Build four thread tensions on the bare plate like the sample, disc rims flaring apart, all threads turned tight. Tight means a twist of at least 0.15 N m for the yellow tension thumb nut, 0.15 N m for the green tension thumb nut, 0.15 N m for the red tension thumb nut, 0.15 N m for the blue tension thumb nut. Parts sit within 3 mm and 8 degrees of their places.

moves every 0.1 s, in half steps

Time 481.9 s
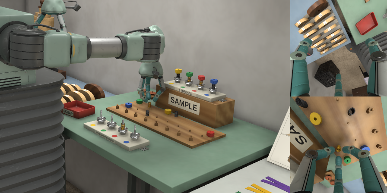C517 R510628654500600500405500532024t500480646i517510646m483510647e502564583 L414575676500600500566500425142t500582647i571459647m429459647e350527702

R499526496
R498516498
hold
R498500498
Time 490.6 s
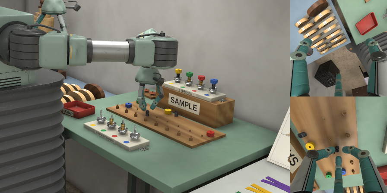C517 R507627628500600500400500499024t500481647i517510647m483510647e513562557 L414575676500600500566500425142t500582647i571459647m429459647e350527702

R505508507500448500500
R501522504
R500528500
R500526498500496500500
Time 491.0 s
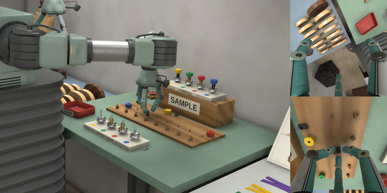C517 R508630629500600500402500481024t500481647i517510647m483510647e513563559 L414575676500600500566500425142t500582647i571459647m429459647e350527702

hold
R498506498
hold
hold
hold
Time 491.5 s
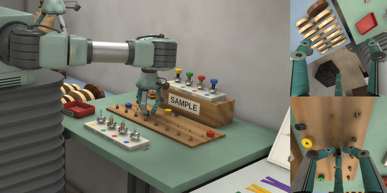C517 R508632629500600500402500480024t500481647i517510647m483510647e513564559 L414575676500600500566500425142t500582647i571459647m429459647e350527702

Rt500505500i496498500m504498500
Rm505497500
Rt500505500i496497500
Rt500505500i496497500m505497500
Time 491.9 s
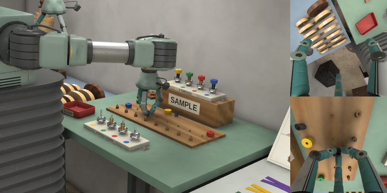C517 R508632629500600500402500480014t500486647i513508647m487507647e513564559 L414575676500600500566500425142t500582647i571459647m429459647e350527702

Rt500505500i496497500m505497500
Rt500505500i495498500m505497500
Rt500503498i495498497m505497497
Rt500508495i489494493m511494493
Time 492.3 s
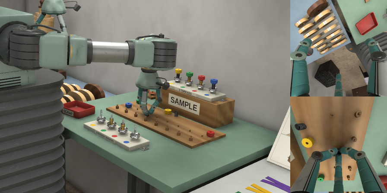C517 R508632629500600500402500480009t500488647i512507647m489506647e513564559 L414575676500600500566500425142t500582647i571459647m429459647e350527702

Rt500512493i484490489m516491489
Rt500513493i483490489m516491489
Rm516492490
R498490498
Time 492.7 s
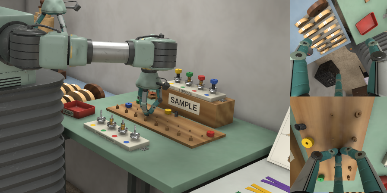C517 R508632629500600500402500480007t500489646i512506646m490505646e513564559 L414575676500600500566500425142t500582647i571459647m429459647e350527702

R498482498
R500468498m515493491
R497454495500502500500
R480434486500512500500
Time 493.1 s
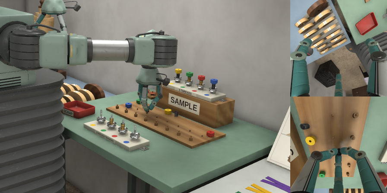C517 R508627629500600500402500481007t500489646i512506646m490505646e513561559 L414575676500600500566500425142t500582647i571459647m429459647e350527702

R456418472500524500500
R431420455500532500500
R410436439500536500500
R397456430500536500500
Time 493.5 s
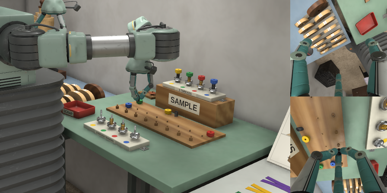C517 R499616623500600500400500496007t500489646i512506646m490505646e514556554 L414575676500600500566500425142t500582647i571459647m429459647e350527702

R391472427500536500500
R389484427500536502500
R390494425500536502500
R390508425498538502500
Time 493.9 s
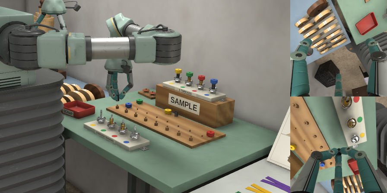C517 R479613610500600501402500518007t500489646i512506646m490505646e515557550 L414575676500600500566500425142t500582647i571459647m429459647e350527702

R399518431500536502500t500512494i484490490m516494491
R427524452500526502500
R460524472
R484516489
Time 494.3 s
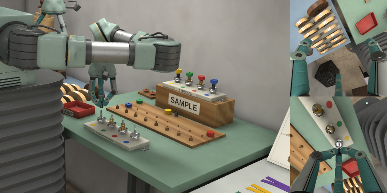C517 R468617602500600500405500532007t500490646i512506646m491506646e515562550 L414575676500600500566500425142t500582647i571459647m429459647e350527702

hold
hold
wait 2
R500500500
R502502500
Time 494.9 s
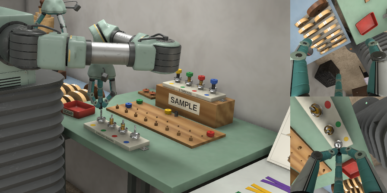C517 R467618602500600500405500532007t500490646i512506646m491506646e515563550 L414575676500600500566500425142t500582647i571459647m429459647e350527702

R502508500
R502512500
R500510498
hold
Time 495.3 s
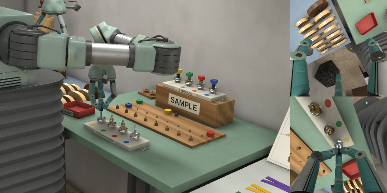C517 R468620602500600500405500532007t500490646i512506646m491506646e515565550 L414575676500600500566500425142t500582647i571459647m429459647e350527702

hold
hold
R498520498
R498540498i483491489m515493491
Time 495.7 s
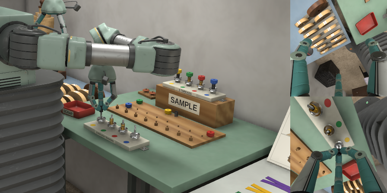C517 R468621602500600500405500532007t500490646i512506646m491506646e515565550 L414575676500600500566500425142t500582647i571459647m429459647e350527702

R498544498
R500532500500500498500
R500516498
hold
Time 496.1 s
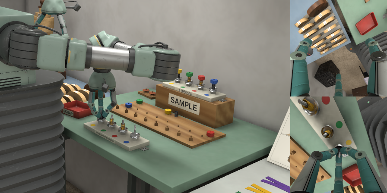C517 R468627602500600500405500532007t500490646i512506646m491506646e514569550 L414575676500600500566500425142t500582647i571459647m429459647e350527702

R498500498
hold
hold
Rt501509496i487493493m511495494
R498496498t500503499i495498498m504498498
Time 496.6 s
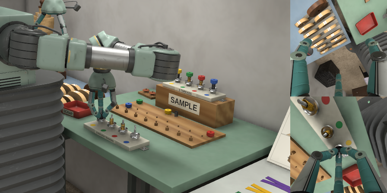C517 R468627602500600500405500532008t500489646i512506646m491506646e514569550 L414575676500600500566500425142t500582647i571459647m429459647e350527702

R498492498t500499500i501500500m499500500
R498486498t500498500i502501500m498501500
R498464500t500497500i503501500m498502500
R504442501t500496499i503502499m497502499
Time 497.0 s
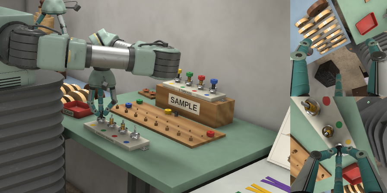C517 R468624602500600500405500532013t500486647i515508647m488507647e514568550 L414575676500600500566500425142t500582647i571459647m429459647e350527702

R536440515t500494500i504503500m495503500
R572454528t500495500i502502500
R601474539
R614486543t500498500m498501500
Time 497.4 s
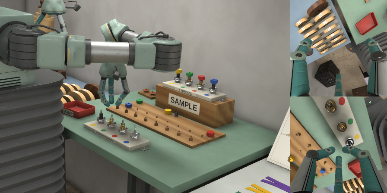C517 R479617607500600500405500532023t500481646i517510646m484510647e515562547 L414575676500600500566500425142t500582647i571459647m429459647e350527702

R618494546
R620498546
R620502546
R620504546
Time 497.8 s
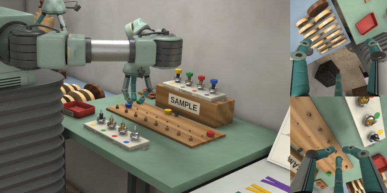C517 R499617615500600500405500532024t500480646i517510646m483510646e515559546 L414575676500600500566500425142t500582647i571459647m429459647e350527702

R618506546
R618508546
R618512546
R618518546
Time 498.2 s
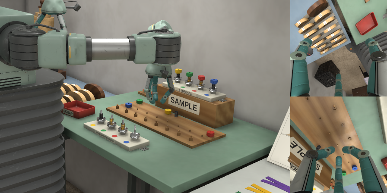C517 R518619623500600500405500532024t500480646i517510646m483510646e514558552 L414575676500600500566500425142t500582647i571459647m429459647e350527702

R612528545
R601538539
R571540525
R536532513
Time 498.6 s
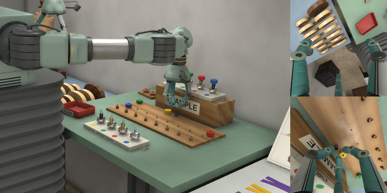C517 R534625629500600500405500532024t500480646i517510646m483510646e512561562 L415575676500600500566500425142t500582647i571459647m429459647e350527702

R511518504
hold
hold
hold
hold
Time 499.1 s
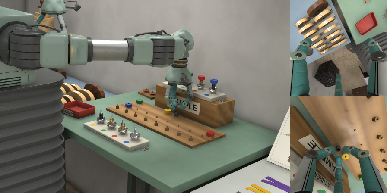C517 R535627630500600500405500532024t500480646i517510646m483510646e512562563 L414575675500600500566500425142t500582647i571459647m429459647e350527702

R498512498
R498522498
R499528496
R498524498
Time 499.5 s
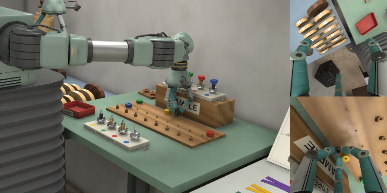C517 R535630630500600500405500532024t500480646i517510646m483510646e512564563 L414575676500600500566500425142t500582647i571459647m429459647e350527702

R498516498
R498508498
hold
hold
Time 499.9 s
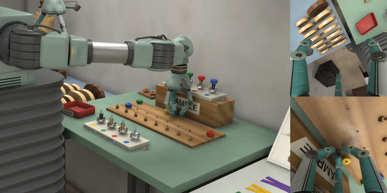C517 R535632630500600500405500532024t500480646i517510646m483510646e511565563 L414575676500600500566500425142t500582647i571459647m429459647e350527702

hold
Rt500505500i496498500m504497500
hold
Rt500505500i496498500
Rt500505500i496497500m504498500
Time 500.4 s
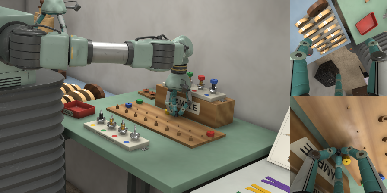C517 R535632630500600500405500532014t500485647i513508647m487508646e511565563 L414575676500600500566500425142t500582647i571459647m429459647e350527702

Rt500505500i496497500m504498500
Rt500505500i496497500m504498500
Rt500502499i497498498m503498498
Rt500506496i490495494m509494494
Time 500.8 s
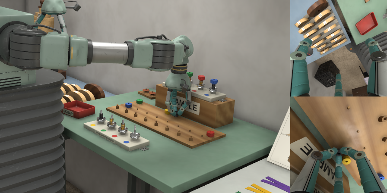C517 R535632630500600500405500532010t500488647i511506647m488507647e511565563 L414575676500600500566500425142t500582647i571459647m429459647e350527702

Rt500511493i485492490m515491490
Rt500513493i484491490m516491490
R498494498i485491491
R498486498i486491491m515491491
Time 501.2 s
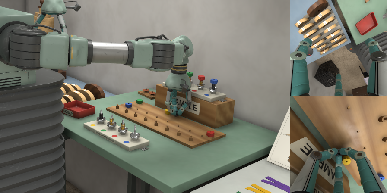C517 R535632630500600500405500532008t500489646i510506646m489506646e511565563 L414575676500600500566500425142t500582647i571459647m429459647e350527702

R498476498
R498462498
R490446486
R476428463
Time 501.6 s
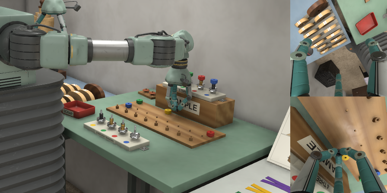C517 R534626629500600500405500532008t500489646i510506646m489506646e512562562 L414575676500600500566500425142t500582647i571459647m429459647e350527702

R459424435
R445434411
R436450395
R431464388
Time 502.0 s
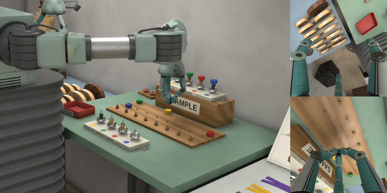C517 R526616615501600500405501532008t500489646i510506646m489506646e515556547 L414575675500600500566500425142t500582647i571459647m429459647e350527702

R430476385
R428482385
R428488383
R426492383
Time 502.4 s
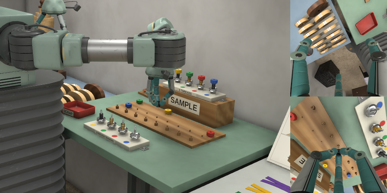C517 R516613599501600501405501532008t500489646i510506646m489506646e516555528 L415575675500600500566500425142t500582647i571459647m429459647e350527702

R428496383
R428500385
R428506385
R427514387
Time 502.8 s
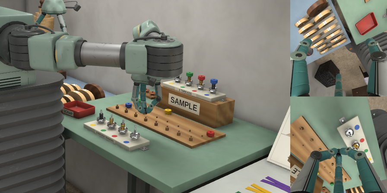C517 R503614577501600501405501532008t500489646i510506646m489506646e512556510 L415575675500600500566500425142t500582647i571459647m429459647e350527702

R440520408
R462524442
R482520474
hold
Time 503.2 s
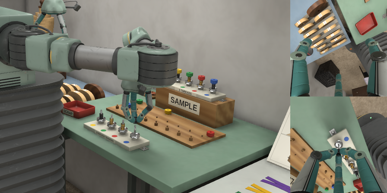C517 R497618568501600500405500532008t500489646i510506646m489506646e509559499 L415575675500600500566500425142t500582647i571459647m429459647e350527702

hold
hold
hold
R498498498
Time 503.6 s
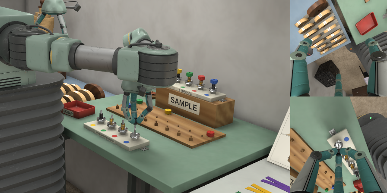C517 R497618568500600500405500532008t500489646i510506646m489506646e509559499 L415575675500600500566500425142t500582647i571459647m429459647e351527702

R498502498
R498506498m514490491
R498512498
hold
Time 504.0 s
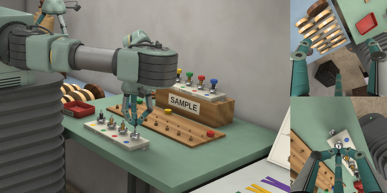C517 R497620568500600500405500532008t500489646i510506646m489506646e508560498 L415575675500600500566500425142t500582647i571459647m429459647e351527702

hold
hold
hold
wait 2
R498520500
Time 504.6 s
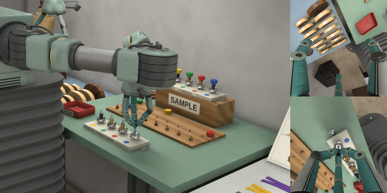C517 R497620568500600500405500532008t500489646i510506646m489506646e508560498 L415575675500600500566500425142t500582647i571459647m429459647e350527702

R498540500500502502500
R496544499
R498532500
R498516500i487491492
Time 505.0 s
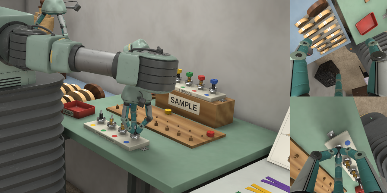C517 R497627568499600500406499533008t500489646i510506646m489506646e508563498 L415575675500600500566500425142t500582647i571459647m429459647e350527702

hold
hold
hold
R498496500t500509495i490493494m511493493
Rt500503498i496498498m504497498
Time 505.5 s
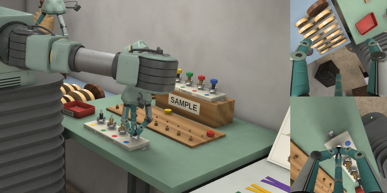C517 R497627568499600500406499533008t500489646i510505646m489506646e508563498 L415575675500600500566500425142t500582647i571459647m429459647e350527702

R498492500t500499500i501500500m499500500
R498490500t500498500i502501500m498501500
R498478500t500497500i503502500m497502500
R498468498t500496500i503502500m497502500
